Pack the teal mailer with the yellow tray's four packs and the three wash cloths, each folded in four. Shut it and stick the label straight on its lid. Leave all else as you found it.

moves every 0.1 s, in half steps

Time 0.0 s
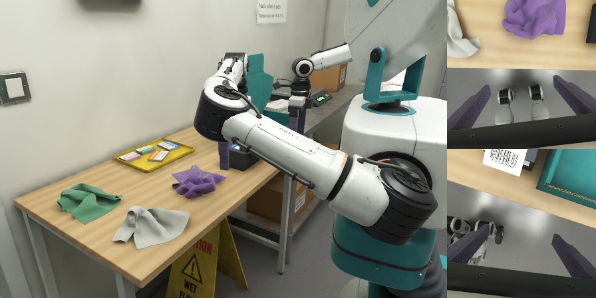C523 R569609526500600500543500590128e642522522 L511598463500600500543500591128e502541389

hold
R493490498501500502500 L496492498501500502500
R482476497504502505500 L489478499503502503500
R468460495503504507500 L481458495502504506500
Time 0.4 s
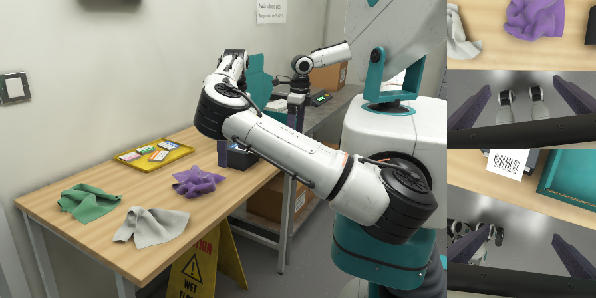C523 R566605526498600502544500590128e641521522 L509594463498600501543500590128e502540389

R455444492506506511500 L471444493505506509500
R448434490507508512500 L467436493506508511500
R444430488507508515500 L467434491505508509500
R446432490507506515500e484480487 L468432492505508509500
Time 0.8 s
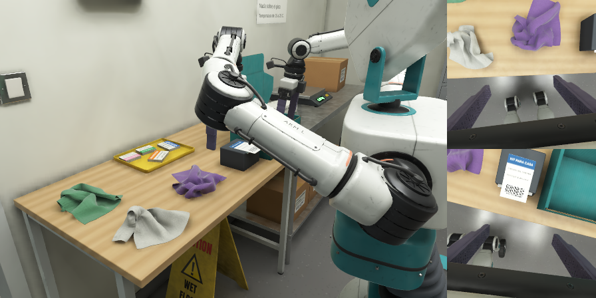C523 R555591524488599507549499587128e638515518 L502580461492600505549499587128e503535386

R447432491508506514500e482490497 L467434493506506511500
R447432491507508512500e478496502 L467434493506506511500
R447432491506508513500e476492499 L468434492506508511500
R447432491507506515500e475490497 L467434493506508511500
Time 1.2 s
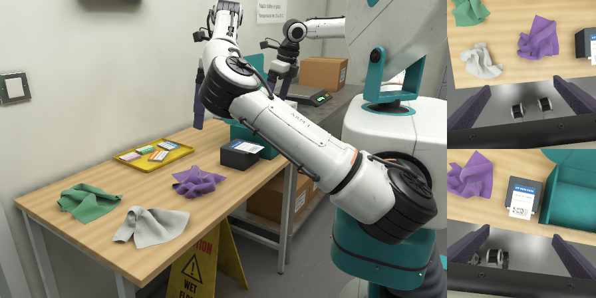C523 R543575522479597514554499584128e633513517 L495565460484598511554499584128e506528383

R446432490507506515500e472494500 L467434493506506511500
R453442492507506512500e472494500 L472444494505506509500
R465456495505504509500e479494499 L479458496503504507500
R479474496502502506500e487498500 L488474497501502504500
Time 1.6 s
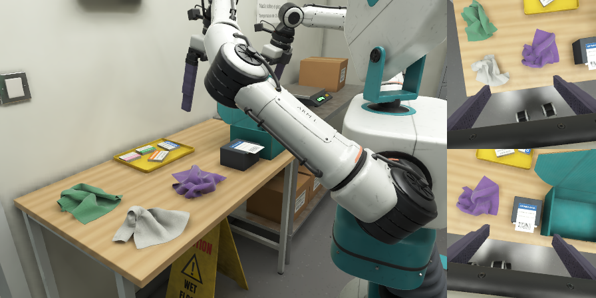C523 R534564520473594519557500582128e627511517 L489554458479597515557500582128e508523382

R492490499
L498500501
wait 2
L500500500
R500498500 L500498500
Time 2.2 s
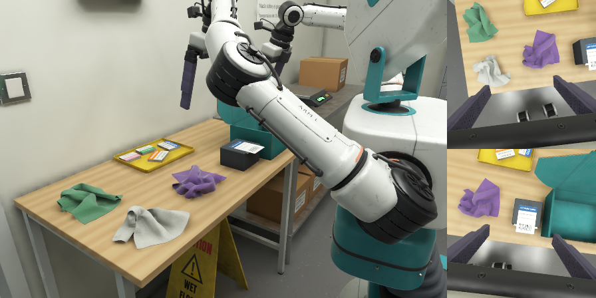C523 R534563520472594519557500582128e626511517 L489554459479597515557500582128e509523382

R500490500e500490500 L500490500e502486496
R500476500e500476500 L500476500e501472494
R500462500e500462500 L500460500e500462497
R500452500e499456498 L500450500e501456502
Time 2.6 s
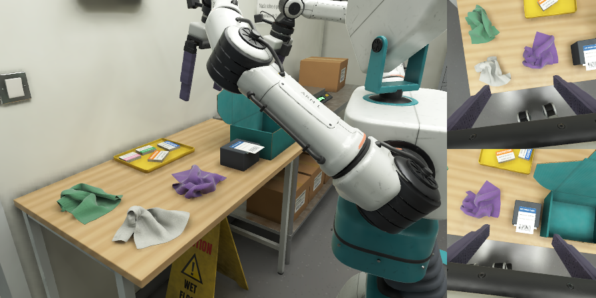C523 R534558520472594519557500582128e626506517 L489548458479597515557500582128e510517382

R500446500e500454497 L500446500e504452502
R500450500e499456498 L500452500e503454500
R502456499e500458500 L500458500e500458500
R500462500e500458500 L500460500e499460498
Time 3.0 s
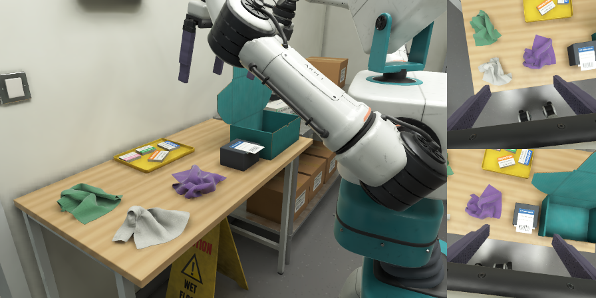C523 R534546520472594519557500582128e626496516 L489536458479597515557500582128e510507383

R500460500e500458500 L500458500e499458498
R500462500e500458500 L500460500e497458497
R500470500e503462503 L500470500e493462495
R501484502e501476504 L500486500e493478495
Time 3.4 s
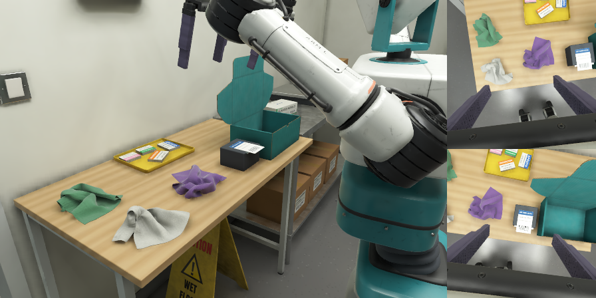C523 R534538520472594519557500582128e626487516 L489528458479597515557500582128e510498382

hold
hold
hold
R499498498
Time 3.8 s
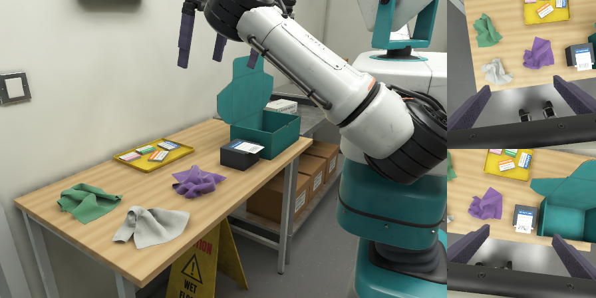C523 R534538520472594519557500582128e626486517 L489529458479597515557500582128e509497382

hold
R500500500 L497498497
L489498486501496502500
L475496469500492503500e494494474
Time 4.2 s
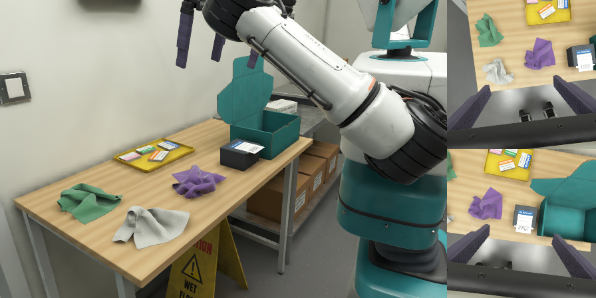C523 R534538520472594519557500582128e626486517 L487528456478596514555500583128e509497381

L462496449498486504500e494488461
L451496426498480504500e491488443
L443498407497476503500e489488429
L438502388497472503500e492488417
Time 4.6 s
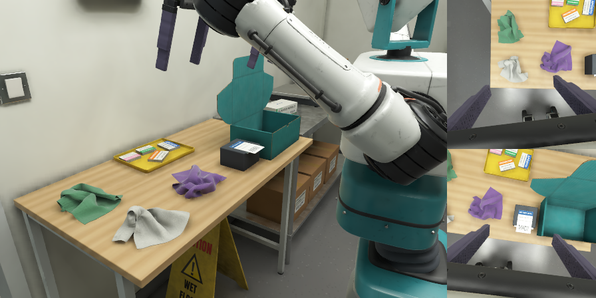C523 R534538520472594519557500582128e626486517 L475528439473596509541503591128e507495368

L440508374497470500500e496492406
L448516362497466497500e500498400
L459528356497466493500e503504395
L470538354497466490500e509510396
